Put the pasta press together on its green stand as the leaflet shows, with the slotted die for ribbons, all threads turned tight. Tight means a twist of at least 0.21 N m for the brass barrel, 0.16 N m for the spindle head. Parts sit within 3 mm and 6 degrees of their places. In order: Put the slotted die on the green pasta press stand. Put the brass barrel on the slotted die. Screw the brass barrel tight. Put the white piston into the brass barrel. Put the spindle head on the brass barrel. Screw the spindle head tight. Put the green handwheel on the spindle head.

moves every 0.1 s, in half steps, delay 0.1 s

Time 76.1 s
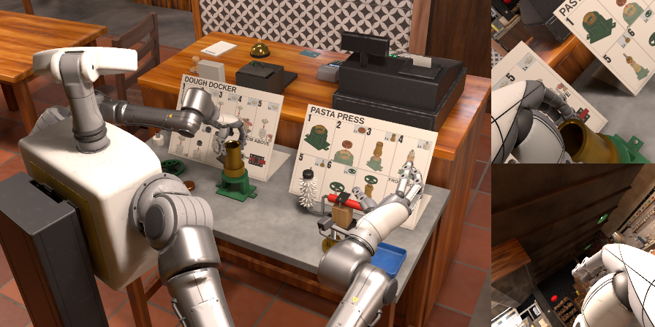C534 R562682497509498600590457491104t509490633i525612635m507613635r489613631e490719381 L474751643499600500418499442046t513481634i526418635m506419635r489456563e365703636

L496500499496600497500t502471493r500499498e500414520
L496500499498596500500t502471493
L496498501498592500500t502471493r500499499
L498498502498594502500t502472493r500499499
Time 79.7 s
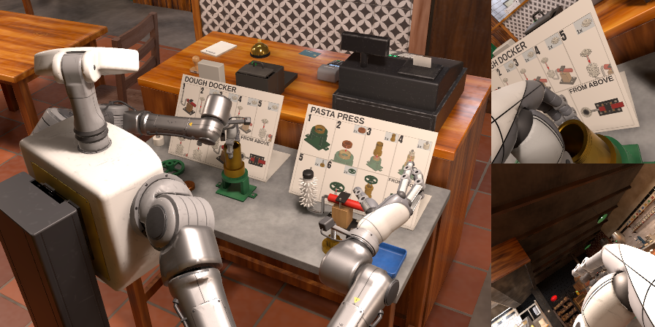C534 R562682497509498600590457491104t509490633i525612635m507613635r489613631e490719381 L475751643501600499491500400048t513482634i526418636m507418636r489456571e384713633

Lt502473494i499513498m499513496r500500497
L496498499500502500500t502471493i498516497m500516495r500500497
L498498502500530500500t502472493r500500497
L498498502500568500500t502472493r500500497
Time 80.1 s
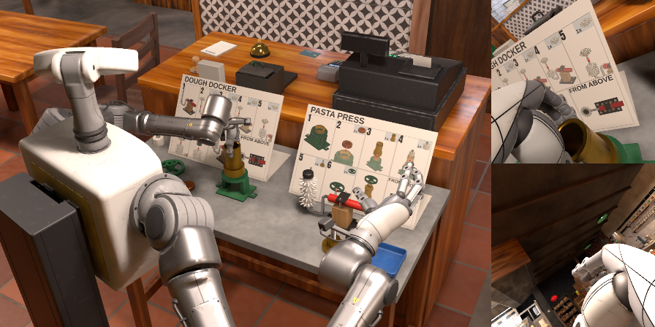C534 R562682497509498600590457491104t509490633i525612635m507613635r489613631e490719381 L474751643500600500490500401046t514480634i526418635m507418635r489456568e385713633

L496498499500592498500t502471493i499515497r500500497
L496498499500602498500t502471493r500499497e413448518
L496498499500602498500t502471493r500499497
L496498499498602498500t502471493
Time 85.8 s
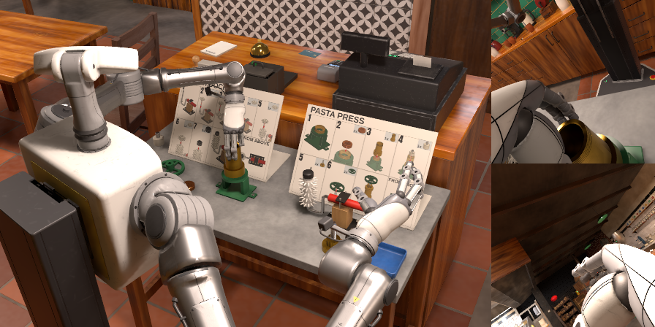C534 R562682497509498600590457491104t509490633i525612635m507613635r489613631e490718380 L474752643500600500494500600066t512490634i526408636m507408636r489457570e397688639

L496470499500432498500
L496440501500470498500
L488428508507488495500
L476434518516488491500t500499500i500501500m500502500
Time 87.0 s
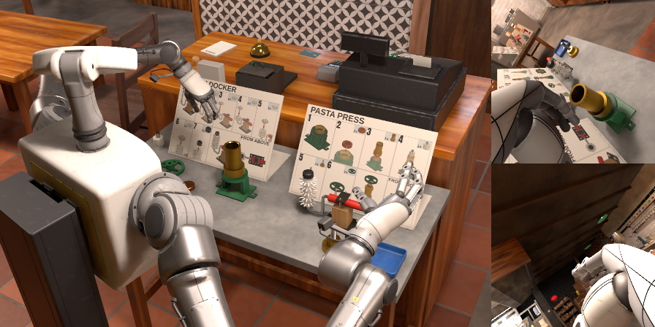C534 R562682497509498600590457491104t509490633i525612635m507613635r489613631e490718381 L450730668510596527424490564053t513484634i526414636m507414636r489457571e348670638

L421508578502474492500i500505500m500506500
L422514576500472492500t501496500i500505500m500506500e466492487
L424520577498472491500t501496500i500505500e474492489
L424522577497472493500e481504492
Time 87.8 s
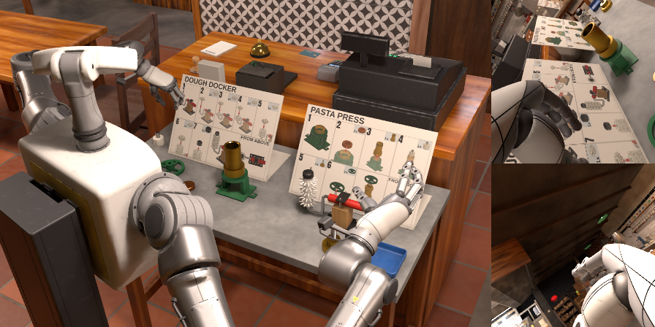C534 R562681497509498600590457491104t509490633i525612635m507613635r489613631e490718381 L417738701510595528404501529035t514475634i525424635m507424635r490457571e334670632

L434554565502472498500i500498500m500498500r500500501e507528504
L439562561502472498500i500499500
L447566553506474499500
L457564543508478502500
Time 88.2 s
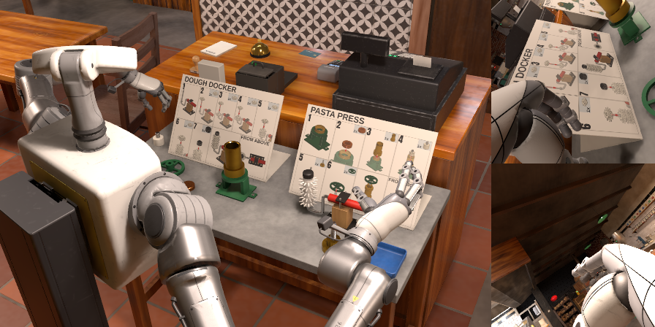C534 R562681497509498600590457491104t509490633i525612635m507613635r489613631e490718381 L403750715506595529400503509035t514475634i525424635m507424635r489457572e336677633

L475540524506486501500
L491514506504494501500
hold
hold
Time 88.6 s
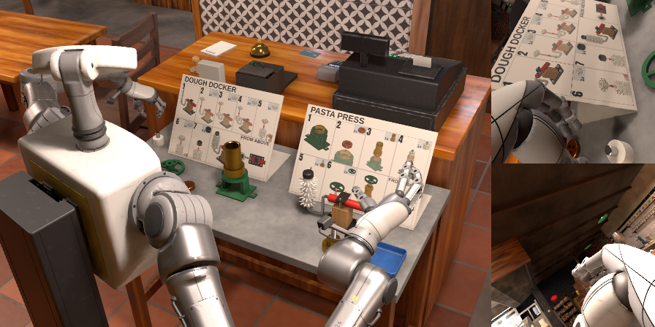C534 R562681497509498600590457491104t509490633i525612635m507613635r489613631e490718381 L396759722502594533400503498035t514475634i526424635m507424635r489457572e337682633

hold
hold
L503498496
hold
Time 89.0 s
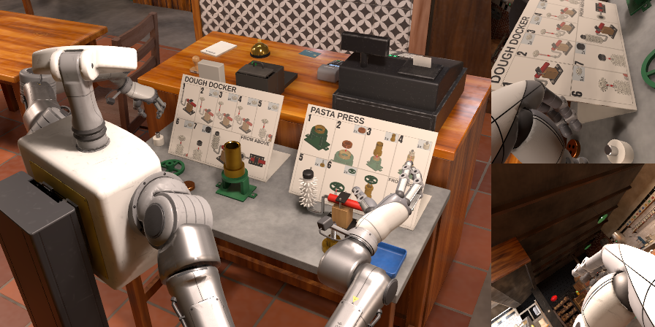C534 R562681497509498600590457491104t509490633i525612635m507613635r489613631e490718381 L396759722502594533400503498035t514475634i526424635m507424635r489457572e337682633

L503496496
hold
hold
hold
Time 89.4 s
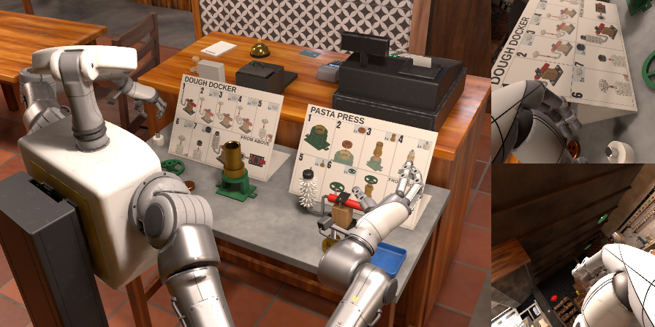C534 R562681497509498600590457491104t509490633i525612635m507613635r489613631e490718381 L397759721502594533400503498035t514475634i526424635m507424635r489457572e337682633

L502526502
L505554507
L506568509500500498500
L506564509
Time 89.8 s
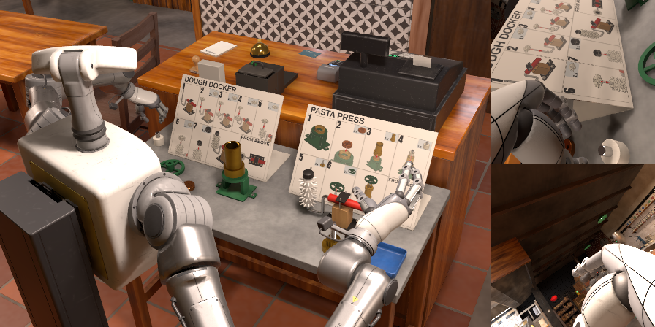C534 R562681497509498600590457491104t509490633i525612635m507613635r489613631e490718381 L398766723502594533400503499035t514475634i526424635m507424635r489457572e340686633

L503552505
L500538500t500499500i500502500m500501500
L498530498i500501500m500501500
L498528498t501492499i500504499m500504499r500500498e520516502
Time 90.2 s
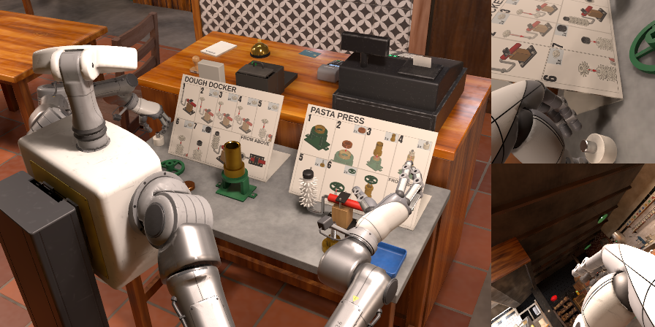C534 R562681497509498600590457491104t509490633i525612635m507613635r489613631e490718381 L398776724503594533400504499035t514475634i525424635m507424635r489457572e346695634

L498518498t500499500i500501500m500501500r500500499
L500504498t500499500i500501500
Lt500490498i499506499m500505499r500500499
Lt500501500i500501500m500501500r500500501
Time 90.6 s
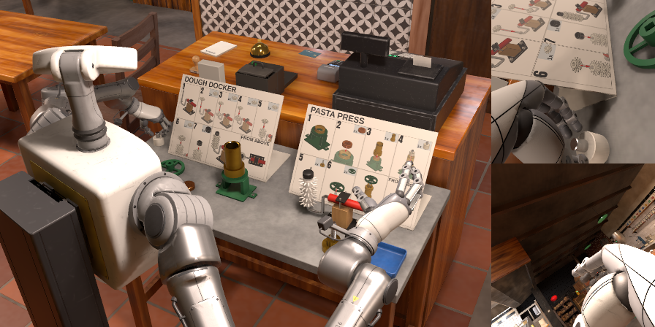C534 R562681497509498600590457491104t509490633i525612635m507613635r489613631e490718381 L399781724503594533400504499030t515472634i526427635m507426635r489457571e348698634

Lt500496500i500502500m500502500
Lt499505501i501497501m500498501
hold
L498498500
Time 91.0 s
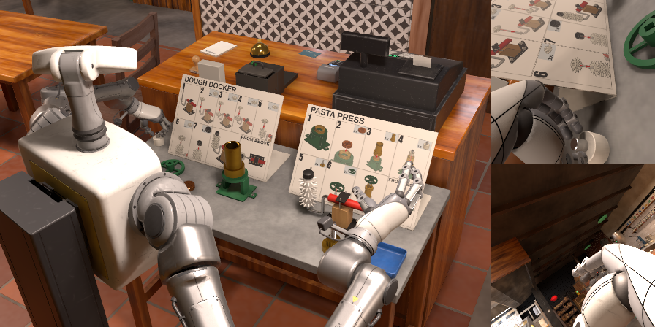C534 R562681497509498600590457491104t509490633i525612635m507613635r489613631e490718381 L398781724503594533400503498025t515469634i526428635m507428635r489457571e348698634

Li500499500
L498496498
L499496496500502500500
hold
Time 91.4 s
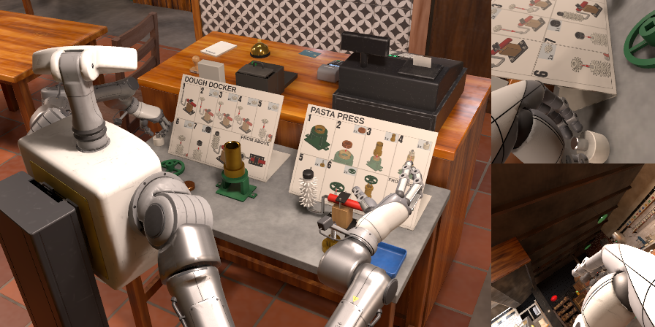C534 R562681497509498600590457491104t509490633i525612635m507613635r489613631e490718381 L398781724503594533400504499028t515471634i526427635m507427635r489457571e348698634

Lt500498500i500504500m500503500
Lt501496500i500505500m500505500
L500496498i500505500
L500496498500502500500t500497500i500505500m500505500
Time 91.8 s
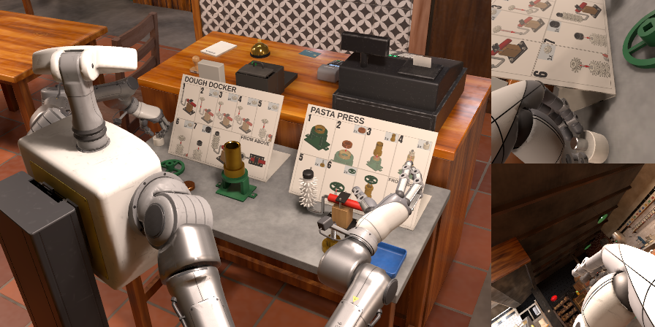C534 R562682497509498600590457491104t509490633i525612635m507613635r489613631e490718381 L398781724503594533400503499022t515469634i526431635m507430635r489457571e348698634

Lt500497500i500505500m500505500
Li500505500m500505500
L500498498502498500500t500497501i500506500m500505500
Lt500497501i500505500m500505500
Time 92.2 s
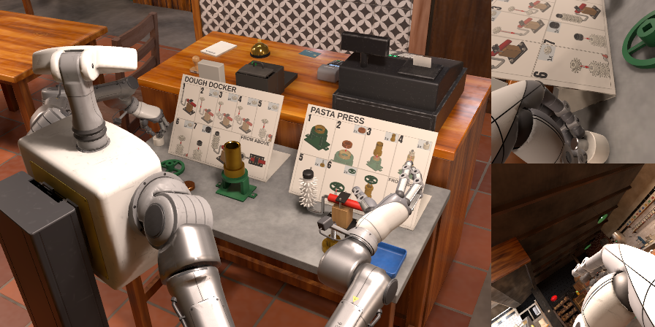C534 R562681497509498600590457491104t509490633i525612635m507613635r489613631e490718381 L398780724503594533400503500013t516465634i526437636m507436635r489457571e349698634

L498498498500500500500t501496500i500506500m500505500
L498498498t500495499i499502499m500502499
Lt501488496i498505498m500504497r500499498
Lt502480493i498508496m499507495r500500497
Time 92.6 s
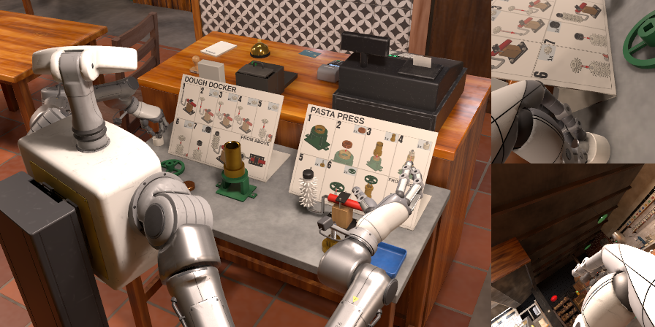C534 R562682497509498600590457491104t509490633i525612635m507613635r489613631e490718381 L398780724503594533400503500009t516465635i526440636m507439636r489457571e348698634

L498494498t502480492i498510496m499509495r500500497
L498488498t502480493i498511496m499510496r500500497
L501470496t502481493i497512496r500500497
L505442493500502500500t501481493r500500497
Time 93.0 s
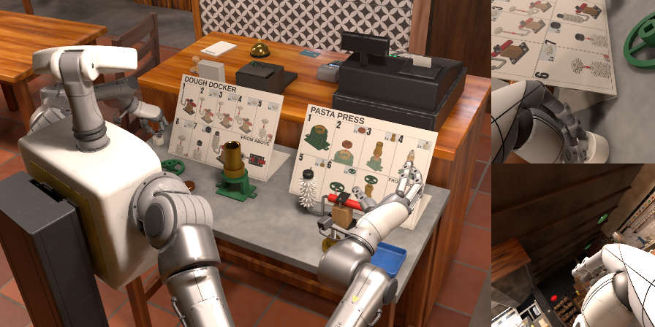C534 R562681497509498600590457491104t509490633i525612635m507613635r489613631e490718381 L398779724503594533400503500007t516462634i526440636m506439635r489456567e348697634

L511418486500504500500t501481494r500500497
L514404478500504498500t501481493r500499497e463434501
L522400470500506498500t501481493r500499497
L530404461500506500500t501480493r500499497
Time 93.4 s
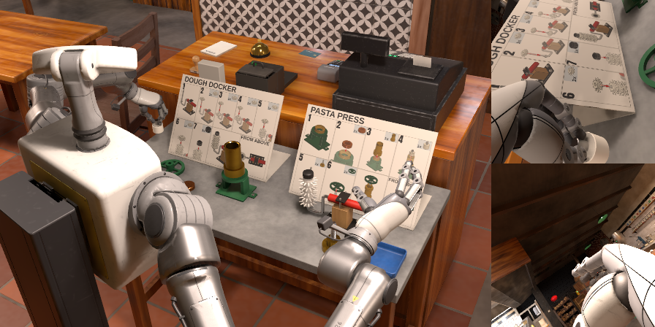C534 R561681497509498600590457491104t509490633i525612635m507613635r489613631e490718381 L401762721504594534400504502006t516463634i526440636m506440635r489456564e340687634

L539412455500506500500t501480493
L545416450498506500500t501481493r500499498
L550424443498506500500t501481493
L553432437498506500500t501481493r500498499
